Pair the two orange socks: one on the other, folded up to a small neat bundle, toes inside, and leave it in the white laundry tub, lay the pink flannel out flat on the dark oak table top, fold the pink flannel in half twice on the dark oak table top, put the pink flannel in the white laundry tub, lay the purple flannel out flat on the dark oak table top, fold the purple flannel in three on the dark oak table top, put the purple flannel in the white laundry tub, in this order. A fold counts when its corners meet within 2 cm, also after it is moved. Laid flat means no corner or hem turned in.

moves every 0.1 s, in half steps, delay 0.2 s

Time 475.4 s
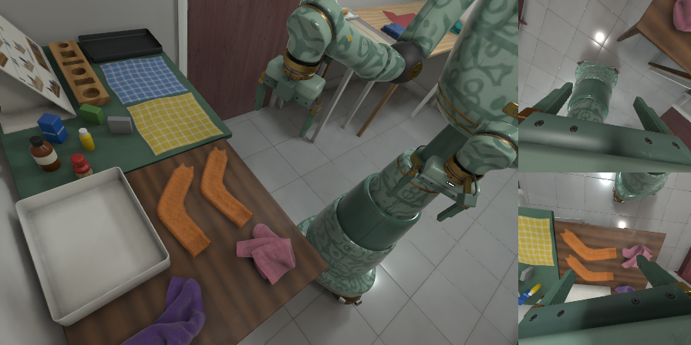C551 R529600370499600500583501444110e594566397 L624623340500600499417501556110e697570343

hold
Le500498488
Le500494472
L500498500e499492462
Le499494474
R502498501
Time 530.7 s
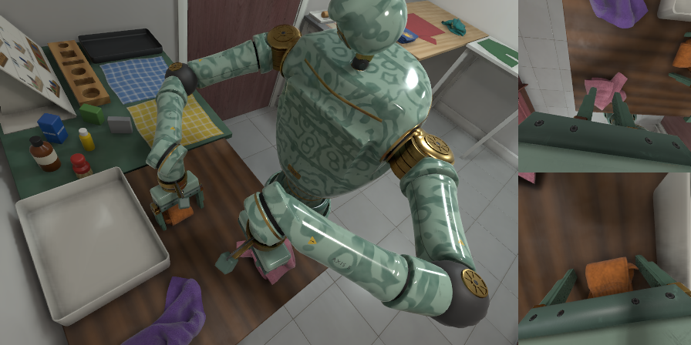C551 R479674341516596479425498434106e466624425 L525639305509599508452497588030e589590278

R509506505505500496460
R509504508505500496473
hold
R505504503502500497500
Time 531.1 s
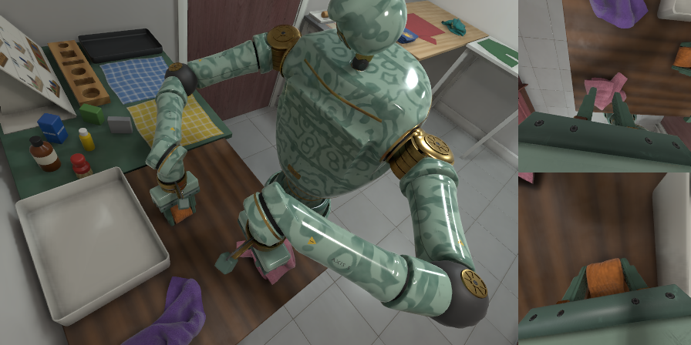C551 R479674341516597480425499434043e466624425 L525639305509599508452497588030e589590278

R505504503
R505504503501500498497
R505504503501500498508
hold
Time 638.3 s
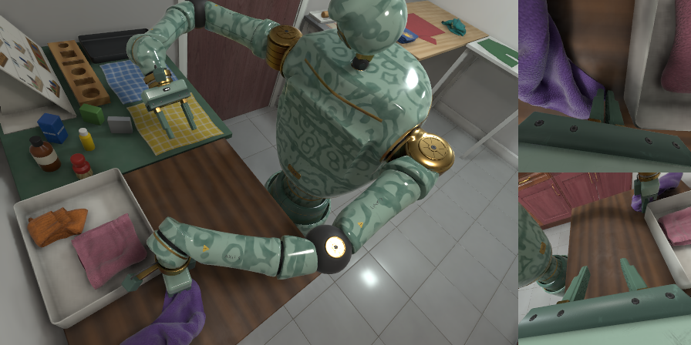C551 R472635383548564440422500438056e469601485 L482678299497600493456505590005e556617303

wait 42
L505498508501504498500
L509484512501510498500
L516464516500518500500
L522442522498526499500
L528422531499534497500
L531408537499542497500
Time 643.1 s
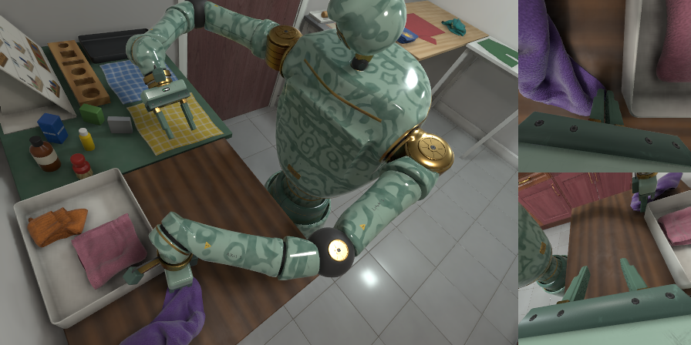C551 R472635383548564440422500438056e469601485 L484673302497600493465506594005e559614299

L534400541499546497500
L536398545500546496500
L533396550502546497500
L531398553504546498500
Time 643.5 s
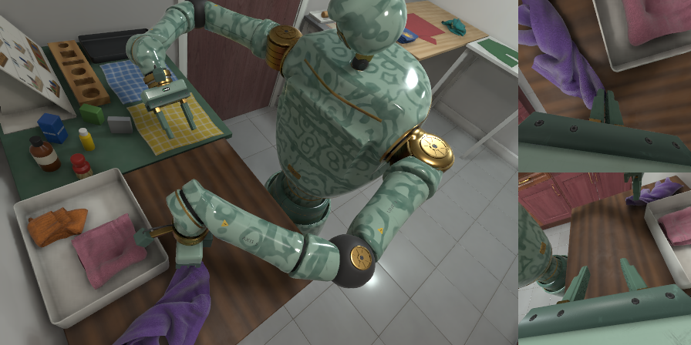C551 R472635383548564440422500438056e469601485 L490653310496600493495507600004e562604293

L528400559506544501500
L524400561508542502500
L522402564510540503495
L520402568510540503500
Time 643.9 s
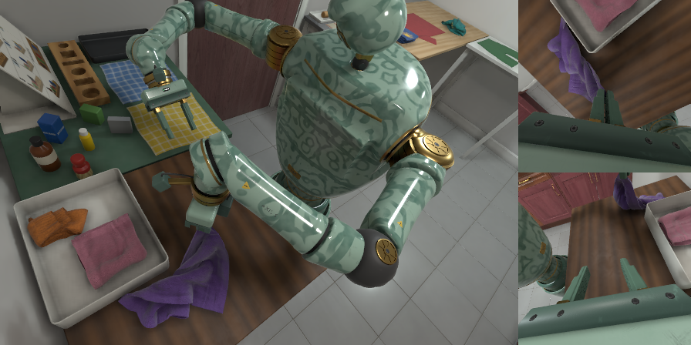C551 R472635383548564440422500438056e469601485 L496632321494600497528504596004e563592292

L517402569510540506500e490452517
L517404569509540508500e491456518
L519408565509538508500e489456522
L518412564509536508500
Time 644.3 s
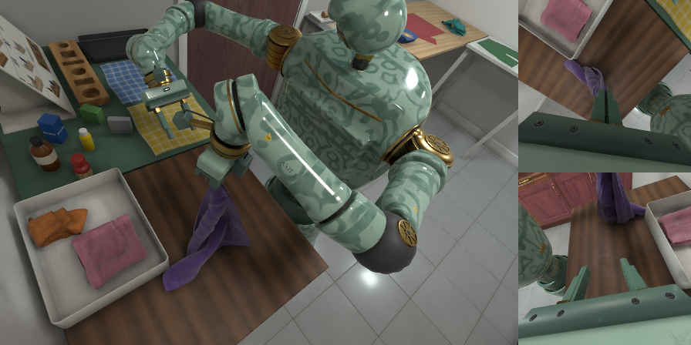C551 R472635383548564440422500438056e469601485 L499614334491599505551500586003e562583294

L514424555507532509500
L512440542505526508500
L509458528504516505500
L506474517502510504500
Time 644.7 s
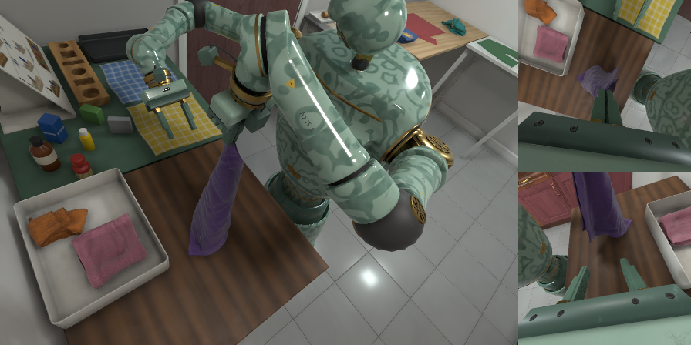C551 R472635383548564440422500438056e469601485 L502596347488598513572500569003e560574299

L504488509502506501500
hold
L500498500
hold
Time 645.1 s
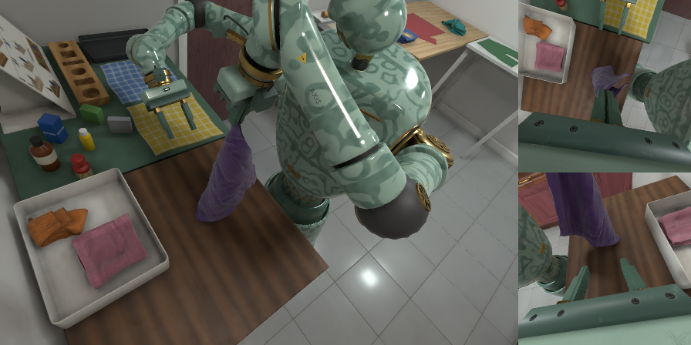C551 R472635383548564440422500438056e469601485 L504589352487598517578500562003e560570301

hold
hold
hold
hold
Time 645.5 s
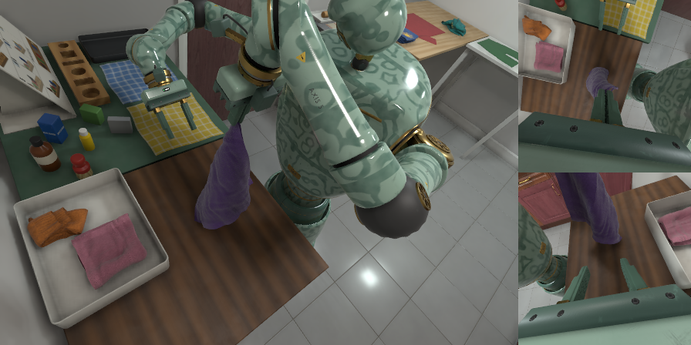C551 R472635383548564440422500438056e469601485 L503589352487598517578500563003e560570301

hold
hold
hold
hold
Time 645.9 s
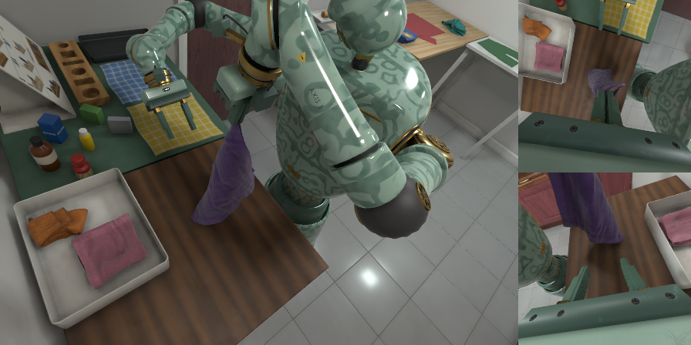C551 R472635383548564440422500438056e469601485 L503589352487598517578500563003e560570301

hold
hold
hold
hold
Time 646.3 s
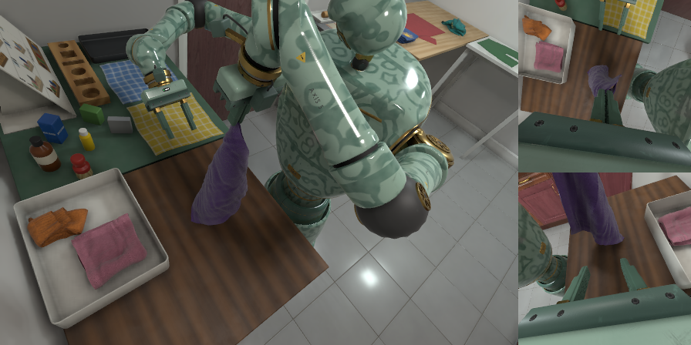C551 R472635383548564440422500438056e469601485 L503589352487598517578500563003e560570301

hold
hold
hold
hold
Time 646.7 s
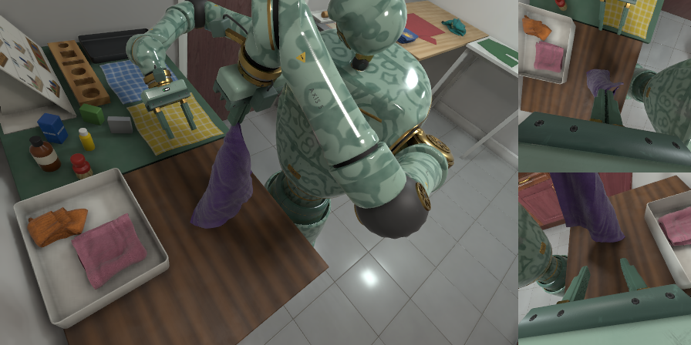C551 R472635383548564440422500438056e469601485 L503589352487598517578500563003e560570301

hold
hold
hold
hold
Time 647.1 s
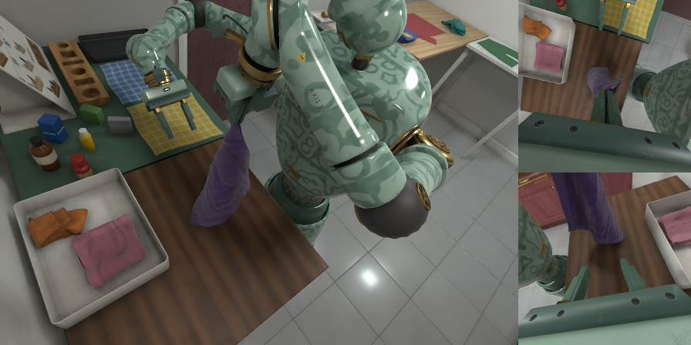C551 R472635383548564440422500438056e469601485 L503589352487598517578500563003e560570301

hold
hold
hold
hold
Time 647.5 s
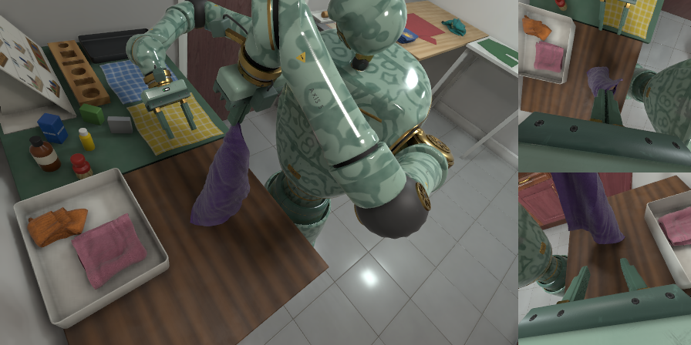C551 R472635383548564440422500438056e469601485 L503589352487598517578500563003e560570301

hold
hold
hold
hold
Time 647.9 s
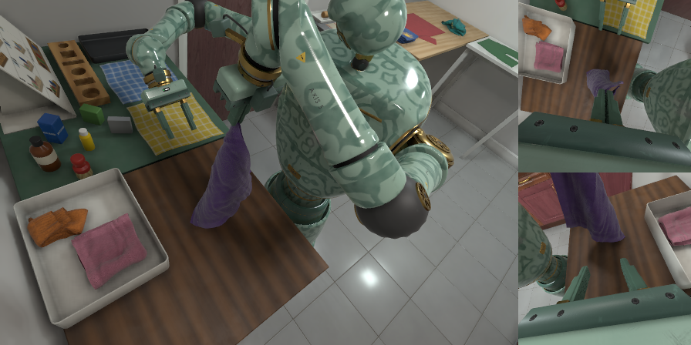C551 R472635383548564440422500438056e469601485 L503589352487598517578500563003e560570301

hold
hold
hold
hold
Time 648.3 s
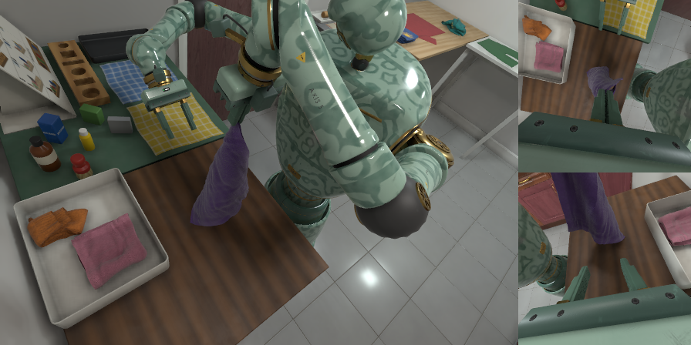C551 R472635383548564440422500438056e469601485 L503589352487598517578500563003e560570301

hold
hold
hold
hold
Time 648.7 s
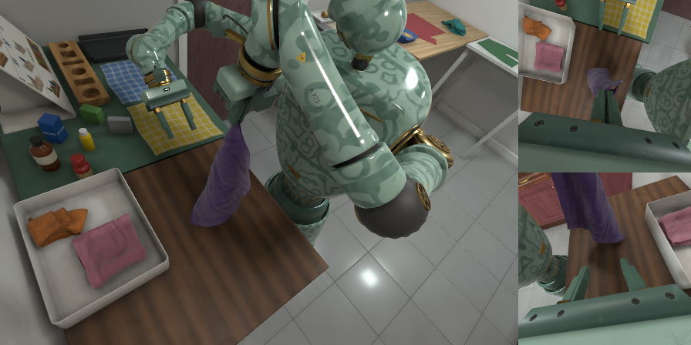C551 R472635383548564440422500438056e469601485 L503589352487598517578500563003e560570301

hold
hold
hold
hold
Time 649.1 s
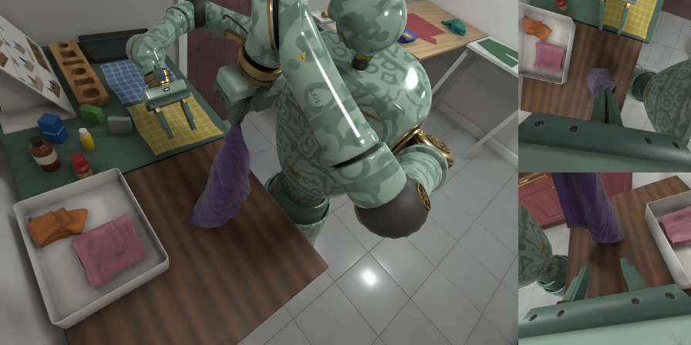C551 R472635383548564440422500438056e469601485 L503589352487598517578500563003e560570301

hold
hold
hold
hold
